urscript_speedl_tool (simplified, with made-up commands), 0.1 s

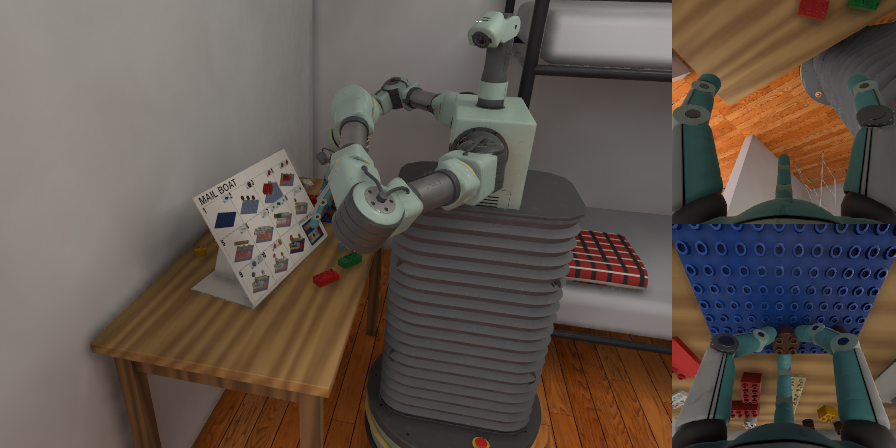R 15 688 1539, -1 100 -1, -67 -2 -74, 26, tips 0 -18 146, 19 12 146, -19 11 146. L 42 457 950, 0 100 0, 22 0 98, 142, tips 0 82 147, 71 -41 147, -71 -41 147. Base. Camera 714, 1 44 90, 100 -2 0

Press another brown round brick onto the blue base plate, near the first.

right: speedl(in_tool([-0.003, 0.000, -0.011, 0.00, 0.00, 0.00]), a=5)
right: rq_move(204)
right: set_thumb([0.000, -0.015, 0.002])
right: set_index([0.014, 0.012, 0.002])
right: set_middle([-0.019, 0.007, 0.002])
left: speedl(in_tool([0.000, 0.000, 0.000, 0.00, 0.00, 0.00]), a=5)
left: rq_move(0)
left: set_thumb([0.000, 0.000, 0.000])
left: set_index([0.000, 0.000, 0.000])
left: set_middle([0.000, 0.000, 0.000])
set_base([0.000, 0.000, 0.00])
